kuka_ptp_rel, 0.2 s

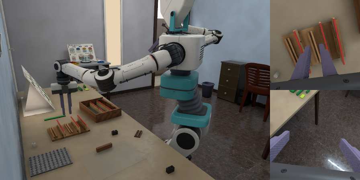R joints 73 124 -44 139 -74 62 31, 352 -401 377, 68 3 -73, -7 -99 -11, 128. L joints 64 41 -53 62 -116 97 -28, 571 381 104, 0 0 -100, -65 -76 0, 22. Torso joints 347. Base. Camera -183 1135 553, 39 -87 -30, -91 -42 1

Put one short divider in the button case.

L: PTP_REL {A1 0.99, A2 0.15, A3 0.23, A4 -6.87, A5 -0.62, A6 -2.05, A7 -0.36}
